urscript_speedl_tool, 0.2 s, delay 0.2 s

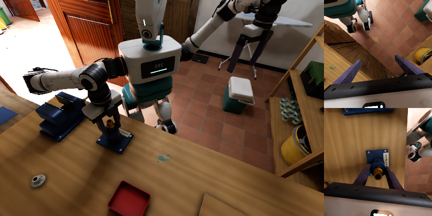R -188 524 363, 0 100 0, 60 0 80, 55. L 368 340 589, 0 100 0, 88 0 47, 128. Base. Camera 606, 3 73 68, 100 -4 0

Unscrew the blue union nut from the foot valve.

speedl(in_tool([0.000, 0.000, 0.000, 0.00, 0.00, 0.00]), a=5) # right
rq_move(121) # right
speedl(in_tool([0.000, 0.000, 0.000, 0.00, 0.00, 0.00]), a=5) # left
rq_move(0) # left
set_base([0.000, 0.000, 0.00])
